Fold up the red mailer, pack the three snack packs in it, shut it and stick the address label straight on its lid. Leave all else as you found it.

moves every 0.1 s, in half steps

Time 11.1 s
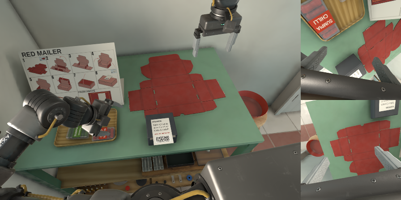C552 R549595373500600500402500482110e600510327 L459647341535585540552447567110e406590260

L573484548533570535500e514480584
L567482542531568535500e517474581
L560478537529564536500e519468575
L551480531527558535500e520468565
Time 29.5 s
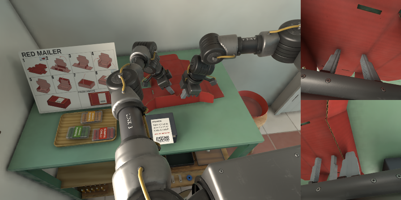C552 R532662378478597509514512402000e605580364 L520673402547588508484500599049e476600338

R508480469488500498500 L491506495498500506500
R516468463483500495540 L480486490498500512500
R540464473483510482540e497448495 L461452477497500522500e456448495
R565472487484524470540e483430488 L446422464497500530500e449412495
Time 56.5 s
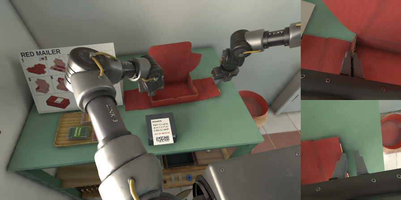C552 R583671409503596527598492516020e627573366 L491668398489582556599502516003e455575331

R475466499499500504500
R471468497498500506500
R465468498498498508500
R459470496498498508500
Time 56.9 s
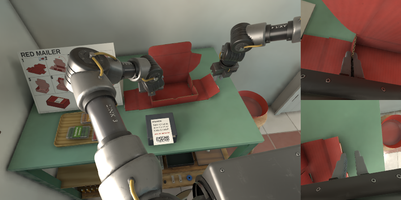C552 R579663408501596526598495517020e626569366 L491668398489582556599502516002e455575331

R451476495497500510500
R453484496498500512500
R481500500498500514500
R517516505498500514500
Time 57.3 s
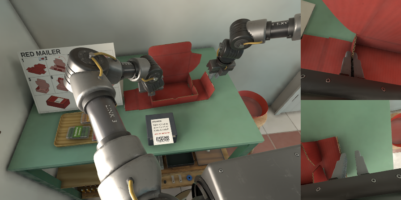C552 R574660407494596526599502516020e626567365 L491668398490582557599502516002e455575331

R541528511497500518500e569516500
R541534511495498522500e580526498
R539538510494498525500e583532494
R532536512496500528500e589542490
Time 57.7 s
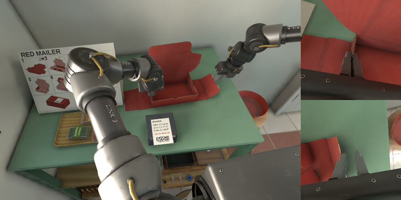C552 R581665409482596523597515517021e641572365 L491668398489582556599502516002e455575331

R526532525504502533500e588548485
R517530534510504535500
R510520528509504524500
hold
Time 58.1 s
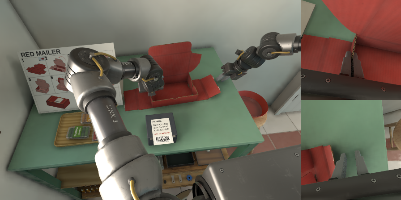C552 R585671414463589528593534516021e655581362 L491668398489582556599502516003e454575331

hold
hold
hold
hold
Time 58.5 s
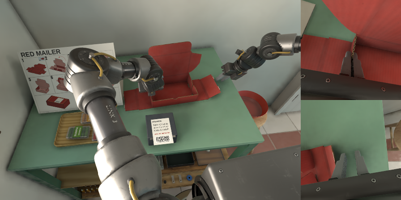C552 R585670414463588528593534516021e656581362 L491668398489582556599502516002e455575331

hold
R499504502
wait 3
R485504502505502506500 L500520500495502503490
R472502502510504509519
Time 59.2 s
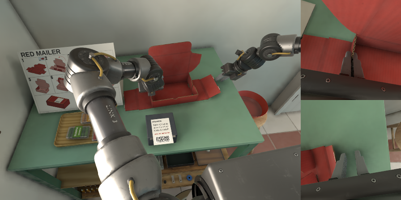C552 R583671413461587530592536516021e656581362 L491668398489582556599502516002e455575331

R471500499512506514500
R477490501512508516539
R477476499511506512500 L499518502
R470460497513506506500 L499516502492502504500
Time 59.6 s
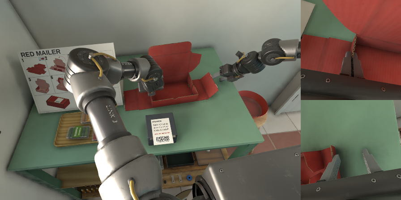C552 R579667413455580539589542515059e660584361 L491668398490582556599502516002e454575331

R462452494514506502500 L499512504489502503500
R456452495512506502500 L497508503487502502500
R447452494513506498500 L499508504487500502500
R442454492514506494500 L499508504
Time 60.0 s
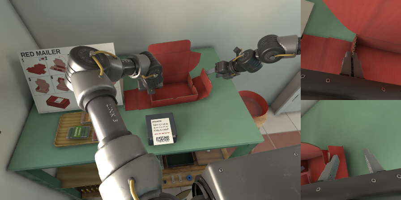C552 R570657411458576549590541515059e656580362 L491667399490585551599502516002e455574331

R431460491514504494500e432466517
R428472490510504495500
R424486489508502494500
R422500488506502494500
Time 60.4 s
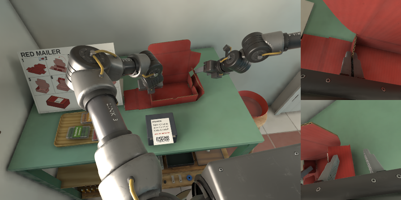C552 R556652409462574556592536516060e642575365 L491667399491585551599501516002e456574332

R428516490
R436528491501500496496
R450534493
R464534493499500497488
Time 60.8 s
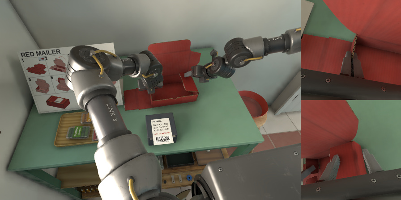C552 R543656407463574557593534516049e628578367 L490667399491585551599501515002e456574332

R478534495499500496500
R486530498500498492495e464508501
R494528500502498488500
R497528501500500485493
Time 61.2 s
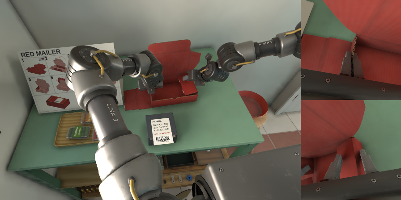C552 R541660406466575558594530516043e621580366 L491667399491585551599501516002e456574332

R502530501501500484500
R502530501501498484490
R506528502501498484500
R502526501499500483492
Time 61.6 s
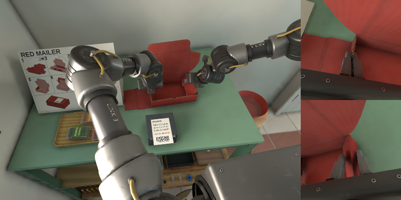C552 R543664407475577559597519516028e615580366 L490667399490585551599502516002e456574332

R508520502500500481500
R511520504500500479490
R511518504500500481490
R511516504501500484490
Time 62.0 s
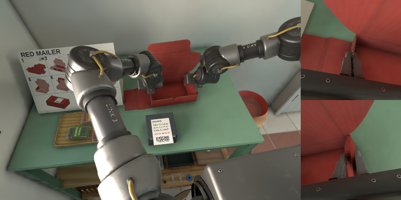C552 R543664407486578561598505517019e607579365 L490667399491585552599501516002e456574332

R510516503500500487490
R510514503499500491490
R510514503497500495491
R508514502497500497492
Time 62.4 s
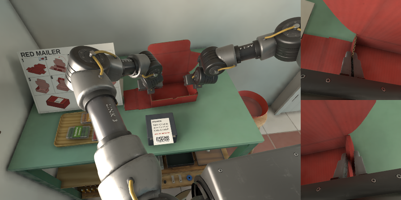C552 R544665407489578562599501516015e604579364 L490667399490585552599501516002e456574332

R508514502497500497492
R506514502497500497492
hold
R504512501497500497493
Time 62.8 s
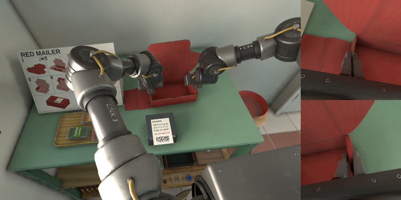C552 R544665407490578562599500516011e604579364 L490667399490585552599501516002e456574332

R504512501496500499494
R504510501496498499494
R502510501499498497495
R502510501499498497495
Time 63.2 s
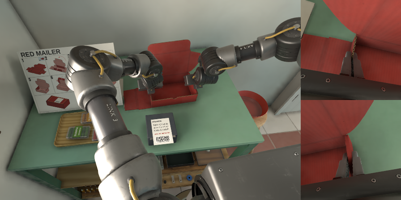C552 R544665407490578562599500516009e605579364 L490667399490585552599502516002e456574332

hold
hold
hold
R502510501498500499506
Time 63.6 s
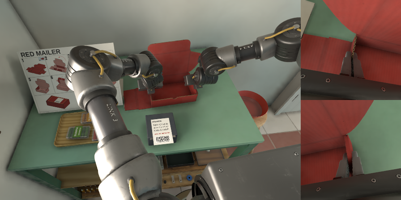C552 R545665407490578562599500516008e604579364 L490667399490585552599502516002e456574332

R500516500
R499524502
R500532500497498495500
R502542501499498491500
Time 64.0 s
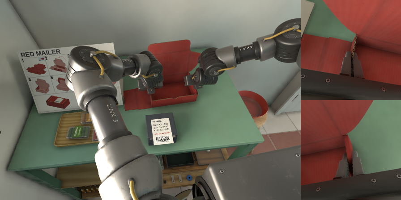C552 R545666407491577563599499516009e604580364 L490667399490585552599502516002e456574332

R502548501497498489500
R504550501496498486506
R504552501496500486500
R504552501498500487506
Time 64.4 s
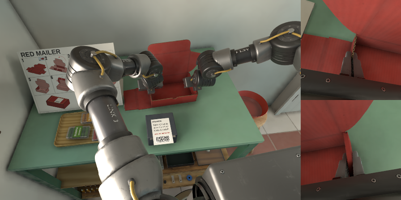C552 R545668407493578562598495517010e601581363 L490667399490585552599502516002e456575332

R503554503500500487500
R503554503502502486506
R503552505504502489500
R503550505505502491510
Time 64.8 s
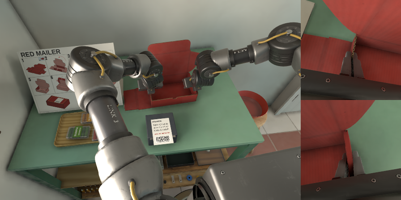C552 R545670406496580560598492518018e600582363 L490667399490585552599502516002e456575332

R503548505504502493504
hold
hold
hold
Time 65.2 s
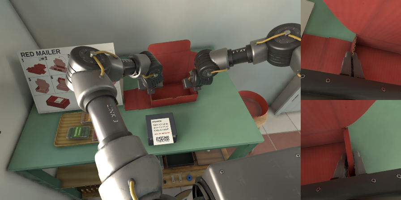C552 R545671406497582557598491519015e599582362 L490667399490585552599502516002e456575332

hold
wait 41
R501536509517504499497
R501536509517504499509
hold
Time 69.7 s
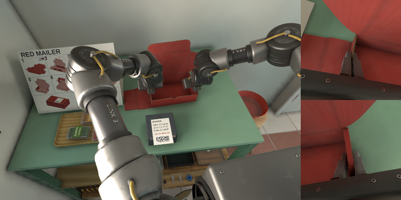C552 R545671406497582556598491519014e599582362 L490667399490585552599502516002e456574332

hold
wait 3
R503526509515504498492
R503516509515506500492
R503514509516506501492
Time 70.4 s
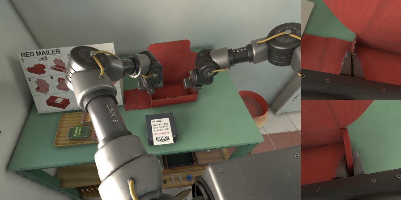C552 R545671406496583556598493518011e600582363 L490667399490585552599502516002e456574332

R501512509518504497494
R501512509517502493495
R501512509517502493495
L499510502
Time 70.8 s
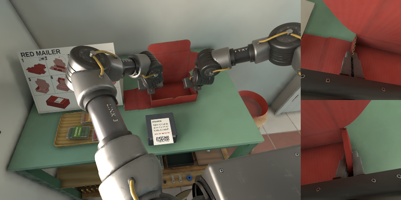C552 R545671406495583556598495517010e601582363 L490667398490585552599502516002e455574331

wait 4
R501520509518502491506
R501526509
R503532509518502489500
R503536509
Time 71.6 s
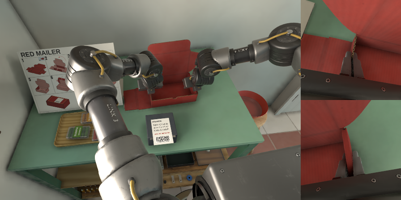C552 R545671406495583556598494517010e601583363 L490667399490585551599502516002e456574332

R503536509518502491506
hold
hold
R501536509517502493506
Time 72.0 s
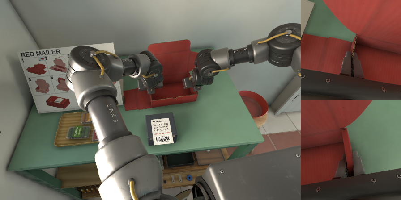C552 R545671406496583556598493517011e600583363 L490667399490585551599502516002e456574332

hold
hold
R503536509517502493510
R503536509516502495504
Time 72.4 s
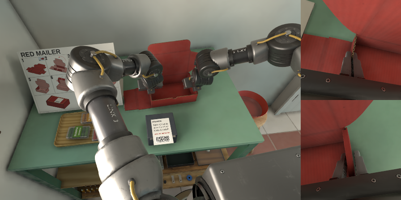C552 R545671406496582556598492518018e599583362 L490667399490585551599502516002e456574332

hold
hold
hold
hold
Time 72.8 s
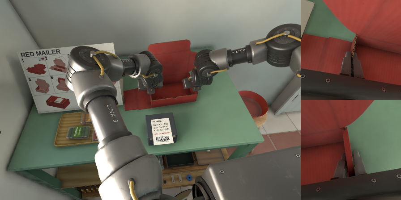C552 R545671406498582557598491518015e599583362 L490667399490585551599502516002e456574332

hold
hold
hold
hold
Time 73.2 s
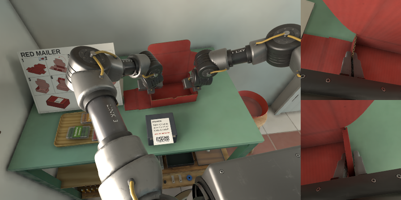C552 R545671406498582557598490518015e599583362 L490667399490585552599502516002e456574332

hold
hold
hold
hold
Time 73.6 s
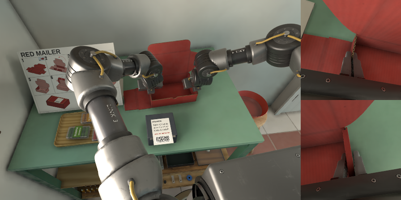C552 R545671406498582557598490518015e599583362 L490667399490585552599502516002e456574332

R501516509515504505500e496506501 L499506504495502503522
R500500508513504512495 L497504503
R498490508512504516500
R498486508510502516500 L500498500
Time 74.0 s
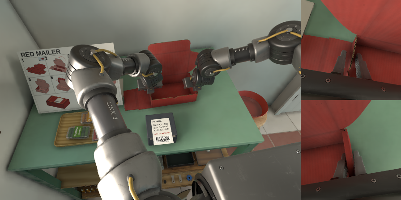C552 R545670406494582557598495517015e602581363 L490667399490586550599502515023e456574332

R498488506 L502466494
R499494502 L502436488
R500498500502500501497 L503422484
L500430481500500500496
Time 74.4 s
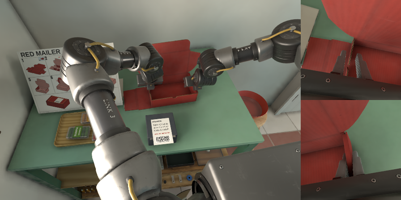C552 R545668407491579561599500516009e604580364 L490657397490586550599503515024e455567330

R506502495 L489458469492500500500
R514502490 L474486454482498497500
R525500480500498500497 L454506431473496494500e461486469
R535500475 L440514416467494492500e451490462
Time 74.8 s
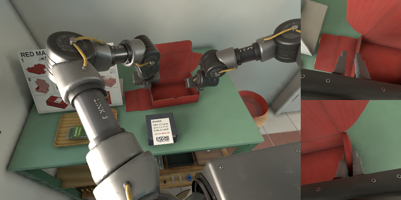C552 R547668405490579561599500516009e606580364 L486652388491591541599502516020e449561326

R541500469500498500500 L432526422470494495500e451502464
R544500467500498500500 L435538440478496497500e458514472
R539502468 L437556461487498502500
R537502474500498500500 L439562479492500506500
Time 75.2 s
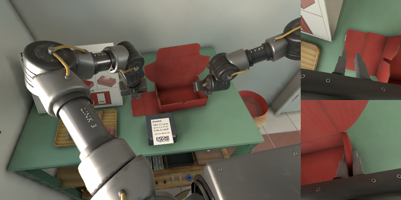C552 R554668399489579561598500518009e614579366 L474658376493596527598502518020e440563319

R527500481 L453552490496500507500
R516502488500498500506 L468536494
R510510495 L487518496501500503500e492518498
R507516498498500499500 Le494514498
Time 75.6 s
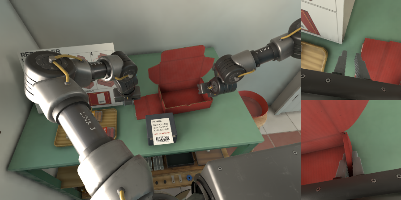C552 R559668396488578561598500519009e617579366 L466667374489596524598506518020e438569319

R506518500 L500500500
R504512501500500500495
R500510500
R496508501
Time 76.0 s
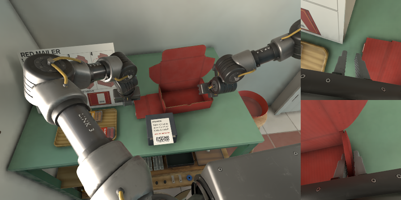C552 R560669396489580559598500518014e618579366 L465667374489596525598507518020e437569318

hold
R497506501504500501497
hold
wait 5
L501498498
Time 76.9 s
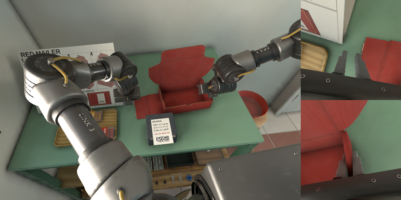C552 R559669396489580559598500519009e617579366 L465667374489596525598507518020e437569318

L503498497
hold
hold
hold
L501520503
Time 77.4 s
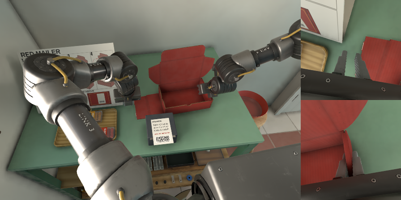C552 R559669396489580559598500519009e617579366 L466667374489596525598507518020e437569318

L505536506
L506540506
L505528504
L506514502
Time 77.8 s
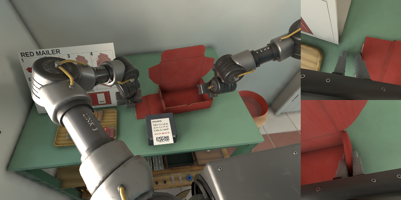C552 R559669396489580559598500519009e617579366 L467673374489596525598507518020e439574320

L506506500
L510504503
L514504502
L514504502
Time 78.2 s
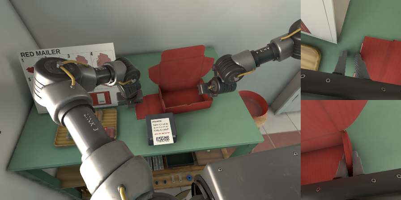C552 R559669396489580559598500519009e617579366 L467674374489596525598507518019e440574321

L510502503
L508494502
L510482503
L512472502
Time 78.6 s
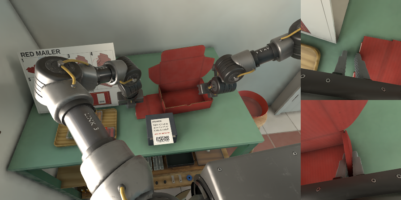C552 R559669396489580559598500519009e617579366 L468673375488596525598507519019e440573321

L516466503
L522464505
L525464506500500494500
L532466506
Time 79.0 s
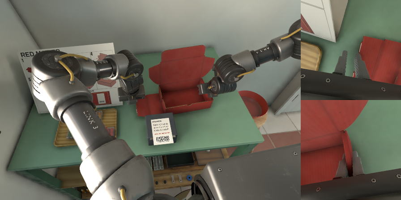C552 R560669396489580559598500518009e617579366 L470666375488596524598507519019e441569321

L537466507500502492500
L545472510503502490500
L543480509502500488500
L518498503502500486500
